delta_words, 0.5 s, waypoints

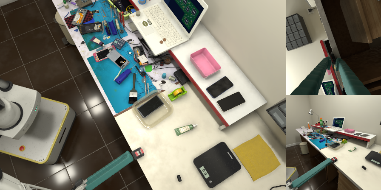R -69 1168 82, 83 -4 56, -22 89 39, 18. Camera 1179, 1 93 36, 100 -1 0

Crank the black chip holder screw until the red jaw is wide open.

R right 6 up 2 away 1 tipaway 16 tipleft 8
